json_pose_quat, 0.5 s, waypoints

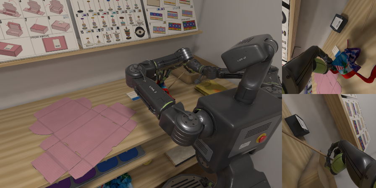R 639 -247 889, 76 -18 -63, 63 46 63, 0, tips 20 36 107, 21 52 108, 7 45 63, -10 42 56, -22 42 51. L 484 67 939, -4 41 -91, -100 -10 0, 0, tips 14 -38 124, 23 -49 125, 6 -50 125, -10 -43 56, -22 -42 51. Base. Camera -291 546 1466, 75 -34 -57, -40 -91 2
{"right": {"position": [0.639, -0.247, 0.889], "rotation": [0.406, 0.499, 0.751, 0.149], "gripper": 0.000, "thumb": [0.020, 0.036, 0.107], "index": [0.021, 0.052, 0.108], "middle": [0.007, 0.045, 0.063], "ring": [-0.010, 0.042, 0.056], "little": [-0.022, 0.042, 0.051]}, "left": {"position": [0.484, 0.067, 0.939], "rotation": [0.140, -0.724, 0.657, 0.155], "gripper": 0.000, "thumb": [0.014, -0.038, 0.124], "index": [0.023, -0.049, 0.125], "middle": [0.006, -0.050, 0.125], "ring": [-0.010, -0.043, 0.056], "little": [-0.022, -0.042, 0.051]}, "base": [0.000, 0.000, 0.000]}

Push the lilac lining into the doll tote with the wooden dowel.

{"right": {"position": [0.639, -0.246, 0.889], "rotation": [0.407, 0.500, 0.750, 0.149], "thumb": [0.022, 0.045, 0.102], "index": [0.021, 0.045, 0.104], "ring": [-0.010, 0.043, 0.056], "little": [-0.021, 0.041, 0.051]}, "left": {"position": [0.485, 0.065, 0.945], "rotation": [0.141, -0.724, 0.657, 0.155], "thumb": [0.021, -0.081, 0.098], "index": [0.017, -0.028, 0.113], "middle": [0.004, -0.031, 0.111], "little": [-0.021, -0.042, 0.051]}, "base": [0.000, 0.000, -0.001]}
